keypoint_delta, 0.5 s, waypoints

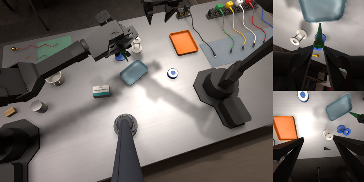R 86 422 485, -6 100 -1, -95 -6 -32, 66. L -67 502 405, -4 91 41, -82 20 -53, 22. Camera 644, 0 92 38, 100 0 0

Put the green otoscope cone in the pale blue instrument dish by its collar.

R500500500500499500500500500 L486536500562514422526521431
